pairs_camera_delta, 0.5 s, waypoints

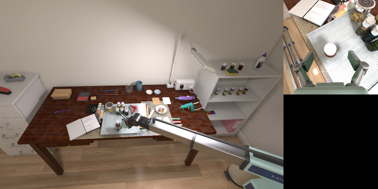R -184 245 1134, -65 31 69, 45 -57 69, 96. Base. Camera 1004, 3 -76 -65

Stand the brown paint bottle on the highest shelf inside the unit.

position x=-15 y=+7 z=+16 | base forward=+0 left=+0 turn_left=+0.0
